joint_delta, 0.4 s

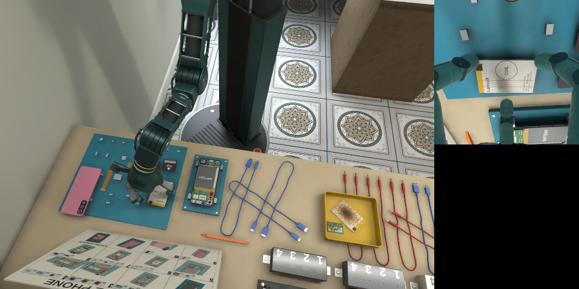R joints -31 22 86 -17 -74 -154, 508 223 38, -1 0 -100, -100 -8 1, 76, tips 0 -46 153, 40 23 152, -40 23 152. Torso joints 650. Base. Camera 546 582 860, -31 -37 -88, -75 67 -1

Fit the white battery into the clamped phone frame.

R500494479497527509501t500500500i500500500m500500500 B500500500
